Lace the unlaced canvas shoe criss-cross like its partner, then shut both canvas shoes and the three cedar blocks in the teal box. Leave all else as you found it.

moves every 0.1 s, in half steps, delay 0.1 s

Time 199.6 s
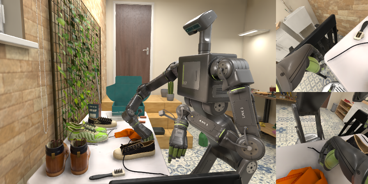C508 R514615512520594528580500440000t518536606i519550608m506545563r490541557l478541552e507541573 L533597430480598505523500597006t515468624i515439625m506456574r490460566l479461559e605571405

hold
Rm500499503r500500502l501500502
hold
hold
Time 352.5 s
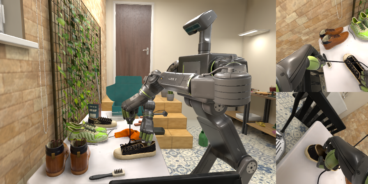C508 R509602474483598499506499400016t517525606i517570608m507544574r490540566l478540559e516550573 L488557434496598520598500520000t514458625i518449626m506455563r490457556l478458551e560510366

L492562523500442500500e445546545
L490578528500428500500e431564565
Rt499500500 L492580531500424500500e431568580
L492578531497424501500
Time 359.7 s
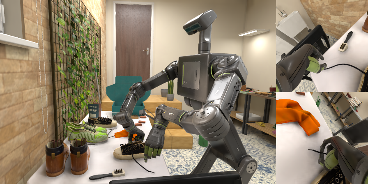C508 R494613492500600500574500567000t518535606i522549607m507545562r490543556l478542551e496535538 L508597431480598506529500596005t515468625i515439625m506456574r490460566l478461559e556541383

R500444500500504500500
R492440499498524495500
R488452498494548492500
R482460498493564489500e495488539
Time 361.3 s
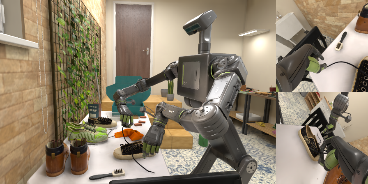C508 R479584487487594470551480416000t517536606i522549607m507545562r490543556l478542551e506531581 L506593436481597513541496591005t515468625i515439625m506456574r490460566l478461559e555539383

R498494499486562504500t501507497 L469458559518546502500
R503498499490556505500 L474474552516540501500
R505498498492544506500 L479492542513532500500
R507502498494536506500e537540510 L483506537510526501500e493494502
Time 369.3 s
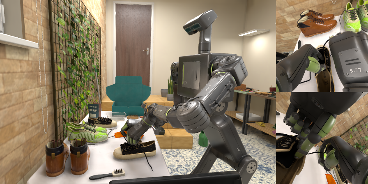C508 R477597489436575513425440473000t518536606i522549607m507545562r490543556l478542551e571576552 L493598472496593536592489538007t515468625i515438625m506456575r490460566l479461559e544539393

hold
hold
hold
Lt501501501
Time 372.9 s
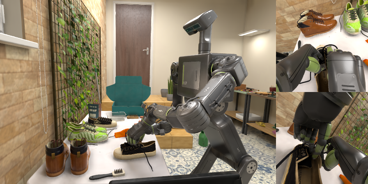C508 R485602481436576491423436505000t518536606i522549607m507545562r490543556l478542551e568576554 L493598472496593536592489538006t515468624i516439626m506456575r490460566l479461559e544539393

R506502489
R501498496500498500500t501506498i499495497
R500498500t501507497
Ri499494496
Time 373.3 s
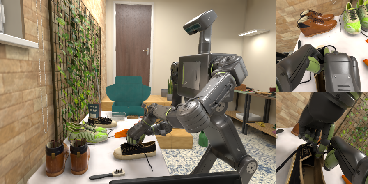C508 R486603479437577489423437502000t517536606i522549607m507545562r490543556l478542551e567576554 L493598472496593536592489538006t515468624i516439626m506456575r490460566l479461559e544539393

Rt501505498i498496498
Rt500503499i498497498m500500501r500499501l500500501
Rm500499503r500499502l501499502
Rr500499502
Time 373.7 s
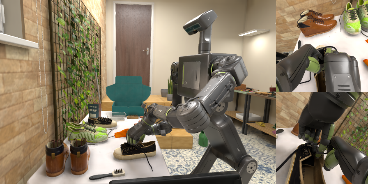C508 R486603479437577489423437502000t517535606i519549607m507545563r490543556l478542551e567576554 L493598472496593536592489538006t515468624i516439626m506456575r490460566l479461559e544539393

Rm500499503r500499502
Rm500500502l500500501
hold
hold
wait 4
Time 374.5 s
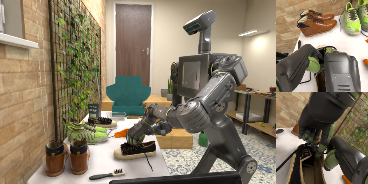C508 R486603479437577489423437503000t517535606i519550607m507544566r490542559l478541554e567576554 L493598472496593536592489538006t515468624i516439626m506456575r490460566l479461559e544539393

hold
Lt501501501
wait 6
Lt502501500
hold
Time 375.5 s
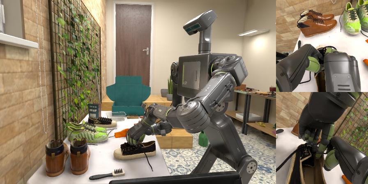C508 R486603479437577489423437503000t517535606i519550607m507544566r490542559l478541554e567576554 L493598472496593536592489538006t515468625i516439626m506456575r490460566l479461559e544539393

Lt502501499
hold
Lt501501500
Lt501501500
hold
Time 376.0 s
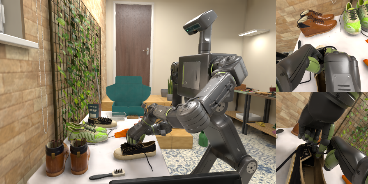C508 R486603479437577489423437503000t517535606i519550607m507544566r490542559l478541554e567576554 L493598472496593536592489538006t515468624i516439626m506456575r490460566l479461559e544539393

hold
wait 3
Lt500501501
hold
hold
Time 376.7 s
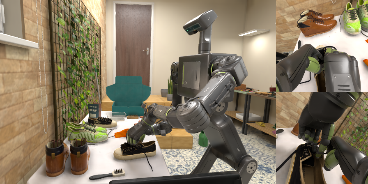C508 R486603479437577489423437503000t517535606i519550607m507544566r490542559l478541554e567576554 L493598472496593536592489538006t515468624i516439626m506456575r490460566l479461559e544539393

hold
hold
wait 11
Lt502501501
Lt502501500
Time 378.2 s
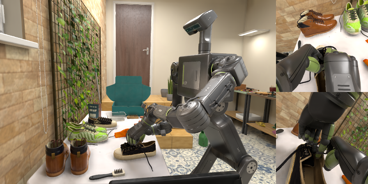C508 R486603479437577489423437503000t517535606i519550607m507544566r490542559l478541554e567576554 L493598472496593536592489538006t515468624i516439626m506456575r490460566l479461559e544539393

hold
Lt501500500
hold
hold
hold
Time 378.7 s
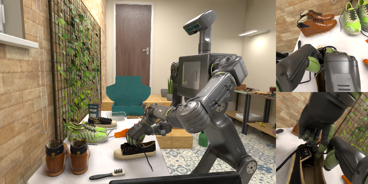C508 R486603479437577489423437503000t517535606i519550607m507544566r490542559l478541554e567576554 L493598472496593536592489538006t515468625i516439626m506456575r490460566l479461559e544539393

hold
hold
Lt501501500
hold
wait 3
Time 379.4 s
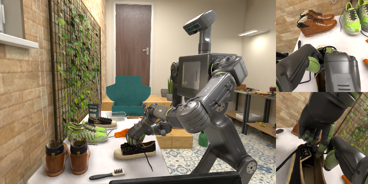C508 R486603479437577489423437503000t517535606i519550607m507544566r490542559l478541554e567576554 L493598472496593536592489538006t515468624i516439626m506456575r490460566l479461559e544539393

hold
hold
hold
hold
hold
hold
Lt501501500
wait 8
L500504500
L498510499t500496500i500506500
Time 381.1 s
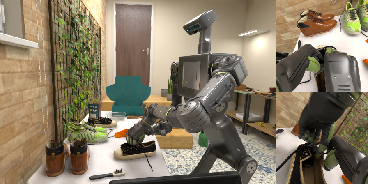C508 R486603479437577489423437503000t517535606i519550607m507544566r490542559l478541554e567576554 L493598472496593536592489538006t515468624i516439626m506456575r490460566l479461559e544539393

hold
R502498501 Lt500495500i501506500
Lt500495500i501507499
Lt501495500i501506499
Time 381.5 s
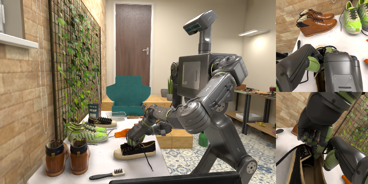C508 R486603479437577489423437503000t517535606i519550607m507544566r490542559l478541554e567576554 L492600472496593536592489538000t514464624i516445626m506456575r490460566l479461559e544539393

Lt501495500i501506499
Lt501494500i501506499
Lt501492499i501506498
Lt500491499i500503499
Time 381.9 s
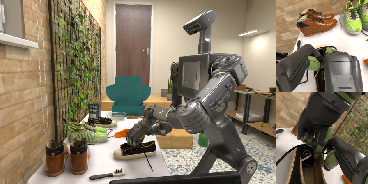C508 R486603479437577489423437503000t517535606i519550607m507544566r490542559l478541554e567576554 L492600472496593536592489538000t515463626i517447626m506456575r490460566l479461559e544539393

Lt501493498i501506498
Lt502490496i502512496m500500498r500500498l500500498
Lt502490496i502513496m500500497r500500497
Lm500500497l501500497
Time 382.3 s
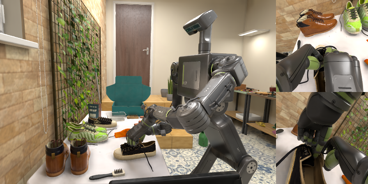C508 R486603479437577489423437503000t517535606i519550607m507544566r490542559l478541554e567576554 L492600472496593536592489538000t515461625i517446626m506456573r490460565l479461558e544539393

L502498501m500500497r500500497
Lm500500497r500500497l501499498
Lm500500497l500500498
Lm500500497r500500497l500500498
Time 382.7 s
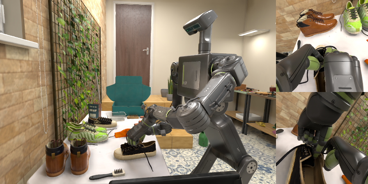C508 R486603479437577489423437503000t517535606i519550607m507544566r490542559l478541554e567576554 L492600472496593536592489538000t514462625i516447626m506456570r490460561l479460556e544539393

Ll500500498
Lt501492497i501507498m500501500r500499500l500499500
Lt501499498i500500499m500501504r500500502l500500502
Lt501503499i500495499m500500506r500499505l500501505
Li499493499m500500506
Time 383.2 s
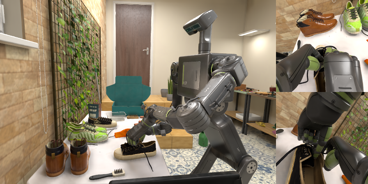C508 R486603479437577489423437503000t517535606i519550607m507544566r490542559l478541554e567576554 L492600472496593536592489538000t514463625i516448626m506457569r490460560l479460554e544539393

Lt501502500i499492499r500500504l500500504
Ll500500502
hold
Lt501503500
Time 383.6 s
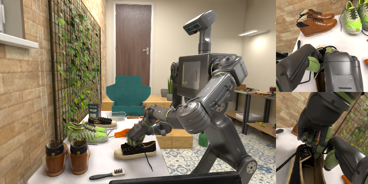C508 R486603479437577489423437503000t517535606i519550607m507544566r490542559l478541554e567576554 L492600472496593536592489538000t515464624i516441625m507457575r490460565l479461560e544539393

L501502503e496496501
L503506503t500496500i500501501
Lt500497501i500502501
Lt500497501i500503501
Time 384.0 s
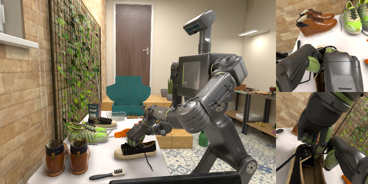C508 R486603479437577489423437503000t517535606i519550607m507544566r490542559l478541554e567576554 L492600472496593536592489538001t515464624i516441625m507457575r490460566l478461560e544539394

Lt501495500i501505500
Lt501494500i501506500
Lt501493499i501506499
Lt501494500i501507499
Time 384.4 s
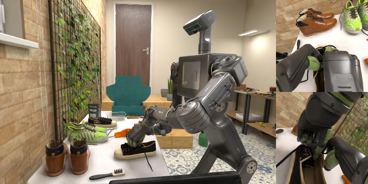C508 R486603479437577489423437503000t517535606i519550607m507544566r490542559l478541554e567576554 L493601472496593536592489538000t514460625i516445626m506457575r490460566l478461560e544539394

Lt501493499
Lt501493497i501508497m500500499l500500499
Lt501488496i502512496m500500497r500500497l501500497
hold
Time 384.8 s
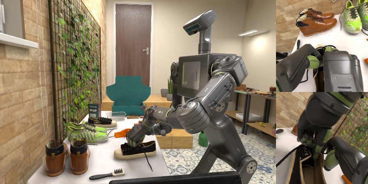C508 R486603479437577489423437503000t517535606i519550607m507544566r490542559l478541554e567576554 L493601472496593536592489538000t515460626i517447626m506457574r490460566l478461560e544539394

Lm500500497
Lm500500497r500500497l501500497
Lm500500497
Lm500500497r500500497
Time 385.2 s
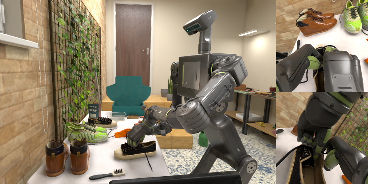C508 R486603479437577489423437503000t517535606i519550607m507544566r490542559l478541554e567576554 L493601472496593536592489538000t515461626i517448626m507457571r491460563l479461556e544539394

Rr500500501 Lm500500497r499499498l500499499
Rt500502499i500499499m500500502r500500502l501499501 Lm500500497l500499499
Rt500499500i499506500l500500502 Lm500499498r499499498
Rt501496501i499512500m500498505r500500502l501498503 Ll500499499
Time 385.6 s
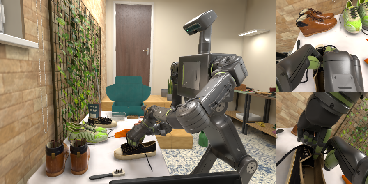C508 R486603479437577489423437503000t517535606i519550607m507544567r490542560l478541554e567576554 L493601472496593536592489538000t515461626i517448626m507457567r490459560l479460554e544539394

Rt501496500i499512500r500500502l501498503 Lr500499499
Rt501496500m500499504r500500502l501498503
Rt500497500m499501503r500500502l500500502
Rt501497500r500500502
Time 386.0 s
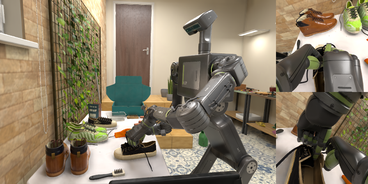C508 R486603479437577489423437503005t517532606i518562607m507542572r490541562l479538557e567576554 L493601472496593536592489538000t515461626i517448626m507456566r490459558l479459553e544539394

Rr500500502l500501501
Ri500499500m500501501l500500501 L501492498
Rt500499501r500499501 L501486496
Rt500499501r500499501 L502480494
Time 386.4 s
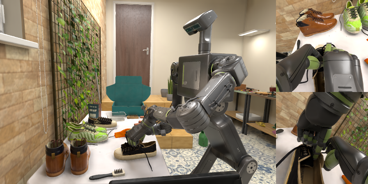C508 R486603479437577489423437503008t518530606i518563608m506543574r490541565l479539559e567576554 L492601472496593536592489538000t515461626i517448626m507456566r490458558l479459553e544539393

L504478493
Rt500501500i500499500 L504476493t501486496i501511496
Rt500504499i500497499m500500498r500500498l501501498 L503476491t501484496i501512496m500500499r500499499l500500499
Rt500503499m500500497r500500497 L502474488t501483495i502514495m500500498r500499498l500499499
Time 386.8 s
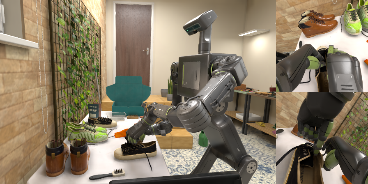C508 R486603479437577489423437503008t518530607i518563608m506544574r490540566l478539559e567576554 L493597471496593535592489538000t515461626i517448626m507456566r490458558l479459553e544537392

Rm500500497l501500497 L504472489t502481494i503515494l500499498
Rm500500497r500500497l500500498 L504480493t502481493i503518493m500499498
Rt500501500m500500497r500501498 Lt501480493i502519492r500499499
Ri500499500l500501499
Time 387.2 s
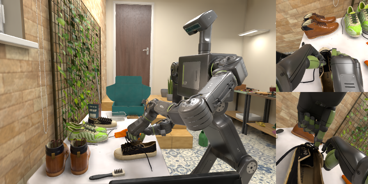C508 R486603479437577489423437503004t518533606i518560607m506544571r490540562l479539556e567576554 L493592468496593535592489538000t516459626i519447626m507455564r490458557l478458551e545535389

hold
Ri500500501
Rm500500501r500500501l500500501 L500498500500502500500
R509486505m500500502 L499496496509508499500e508488482
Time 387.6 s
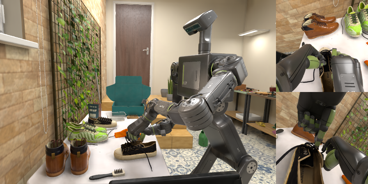C508 R486603479437577489423437503002t518534606i518559607m506544569r490541561l479540555e567576554 L493592468496593535592489538000t517459626i520447626m507455563r490457556l478458551e545535389

R516472510500498500500r500499502l500499502 L498494489518516498500
R520470515503488497500t500497500i500503500m500500502r500500502l500500502 L496494486524520498500
R518472521509476492500t500496500i499504500m500500502l500500502 L494494485526522498500
R517474518515458488500t499490502i498509500m500500502r500500502l500500502 L494492487526522498500
